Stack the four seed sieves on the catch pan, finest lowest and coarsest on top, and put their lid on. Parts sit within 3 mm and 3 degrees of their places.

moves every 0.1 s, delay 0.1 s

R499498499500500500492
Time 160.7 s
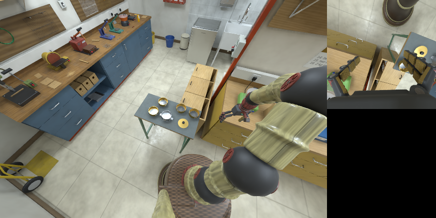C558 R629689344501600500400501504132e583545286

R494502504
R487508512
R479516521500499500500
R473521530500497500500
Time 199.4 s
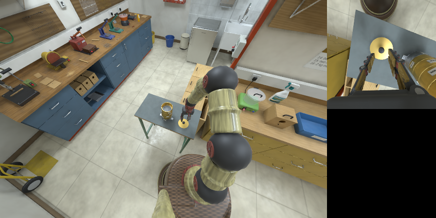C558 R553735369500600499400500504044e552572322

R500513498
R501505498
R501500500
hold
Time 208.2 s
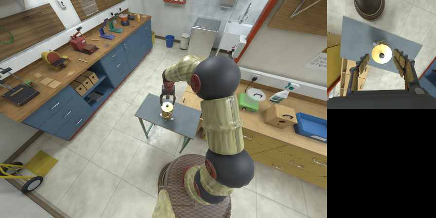C558 R510680380500600500400500504080e534548300

done
